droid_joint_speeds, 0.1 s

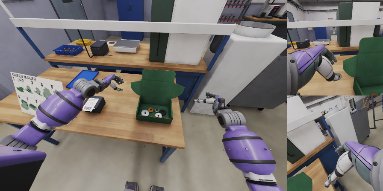R joints 11 29 -1 101 14 -36 88, 538 -303 177, 68 53 -50, 61 -79 0, 96, tips 15 -12 123, 21 106 124, 4 106 125, -12 107 122. L joints 26 47 -22 107 39 -40 51, 529 207 224, 33 -51 -79, -94 -19 -28, 42, tips 15 -18 124, 21 -75 125, 4 -75 126, -13 -76 122. Torso joints 531. Base. Head 7 47. Camera 93 10 626, 67 9 -73, 13 -99 0

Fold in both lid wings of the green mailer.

[0.01, 0.01, 0.01, 0.03, 0.00, -0.02, 0.00, 0.00, 0.000, 0.000, 0.000, 0.000, 0.000, 0.000, 0.000, 0.000, 0.000, 0.000, 0.000, 0.000, -0.35, -0.58, 0.48, -0.10, -0.89, 0.04, 1.19, 0.56, 0.000, 0.000, 0.000, 0.000, 0.000, 0.000, 0.000, 0.000, 0.000, 0.000, 0.000, 0.000, -0.006, 0.000, 0.000, 0.00, 0.00, 0.00]
